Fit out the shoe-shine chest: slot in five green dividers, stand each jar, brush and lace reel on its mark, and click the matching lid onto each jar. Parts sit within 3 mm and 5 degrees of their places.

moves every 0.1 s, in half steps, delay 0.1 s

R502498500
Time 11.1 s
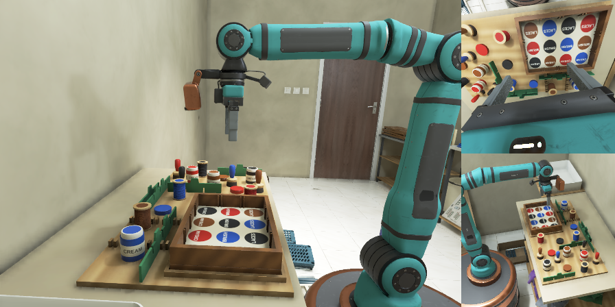C512 R502524435500600500509500400110

E505510
E516533
E528559
E535572
E530563
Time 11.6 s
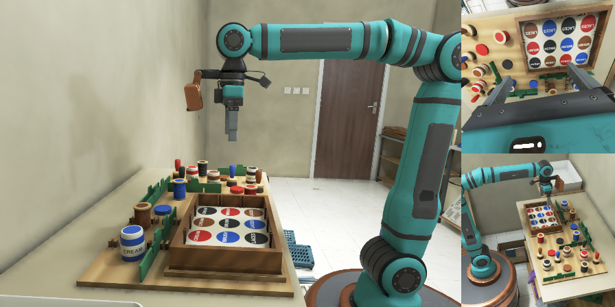C512 R502524435500600500509500400110

hold
hold
hold
hold
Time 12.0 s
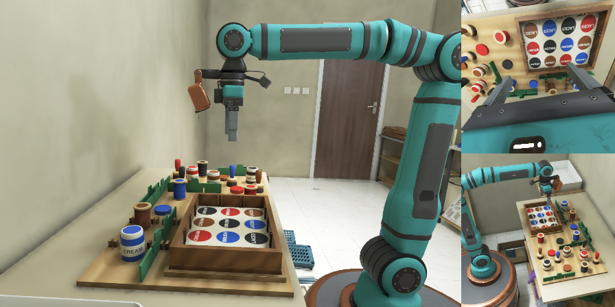C512 R502524435500600500509500400110

hold
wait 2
R494498495500492500500
R485496491500482500500
R472498483500468500500
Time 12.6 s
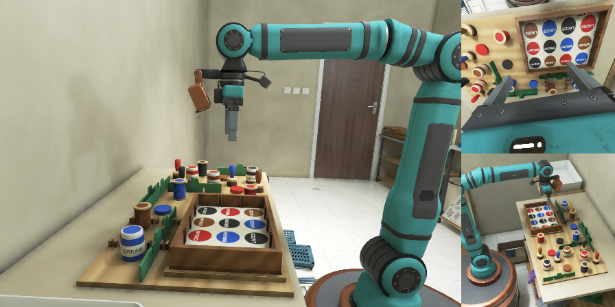C512 R502524435500600500510500400110

R463498477500460500460
R458498474500454500460
R457496473500452500460
R456498474500450500460
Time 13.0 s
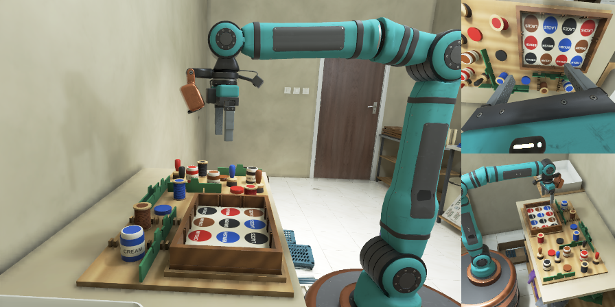C512 R495524432500600500532500405079

R456496475499450502460
R457498474499450502467
R455498473499452502500
R455498473500452500500
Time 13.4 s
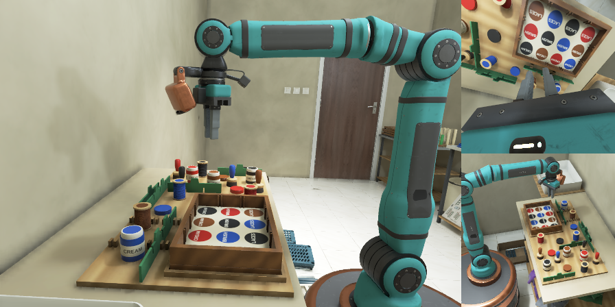C512 R488524428500600500557500418017

R455500474500452500500
R456502475500450500500
R457506475500450500500
R456512475500450500500
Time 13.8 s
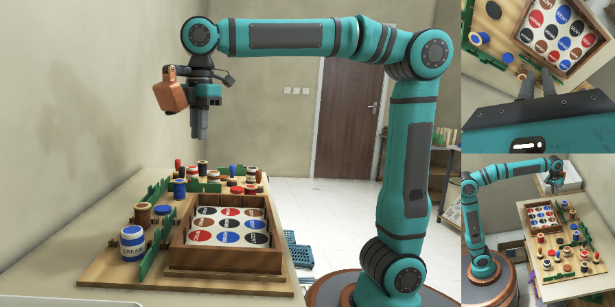C512 R480525423500600500577500437017

R457518473500450500500
R456530474500452500500
R456540474498452501500
R455562475498452501500
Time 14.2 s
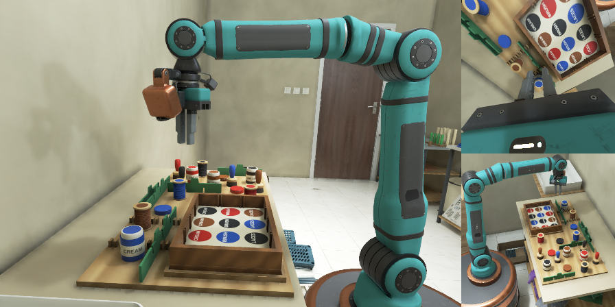C512 R473528419500600501592500460017

R456582474498452501500
R461606477500456500500
R469622481500464500500
R477632486500474500500
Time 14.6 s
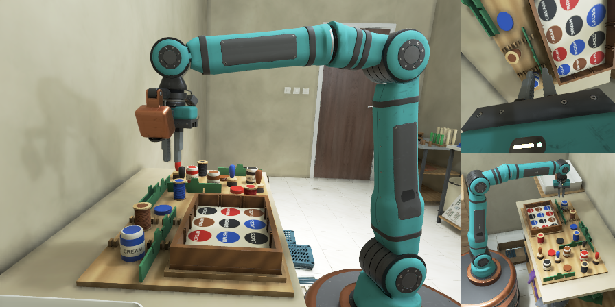C512 R467539415500600500598500483017

R485634492500482500500
R494612495
R498586498
R502548500
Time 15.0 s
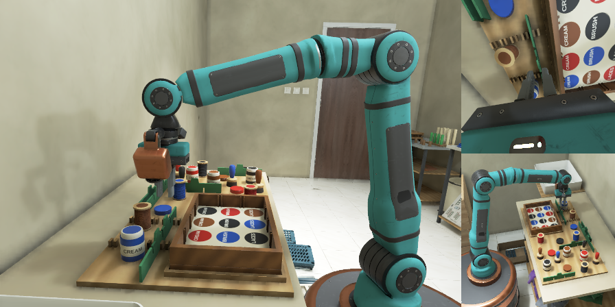C512 R463561413500600500600500495017

hold
hold
hold
hold
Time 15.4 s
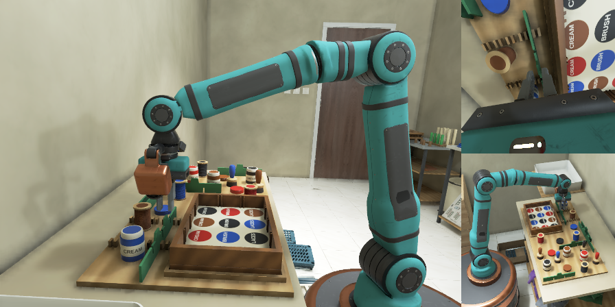C512 R463567413500600500600500495017

hold
hold
R502496500
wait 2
R502510500500498500500
R502526498
R502548498
R502564498
R502566500
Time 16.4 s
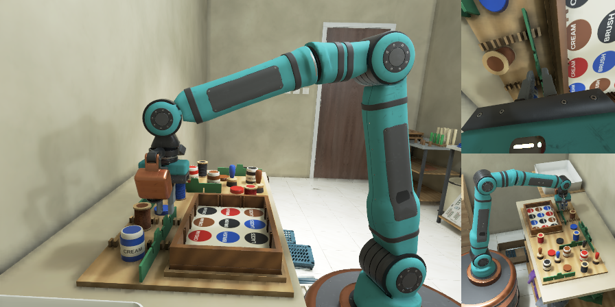C512 R463570413500600500600500496017

R502558500
R502542502
R502526502
hold
